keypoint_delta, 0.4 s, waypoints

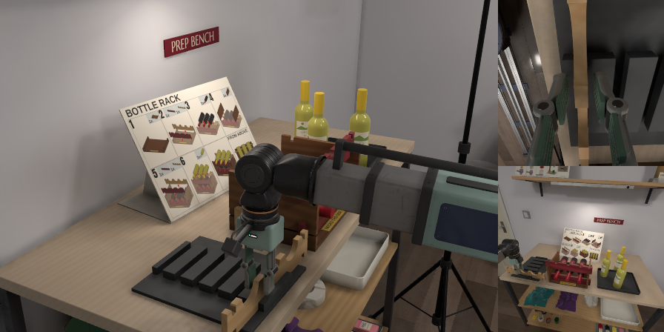R 19 584 859, 0 100 0, -87 0 49, 25. Camera 642, 0 38 93, 100 0 0

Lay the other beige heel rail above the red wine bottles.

R500503499478499514522499489
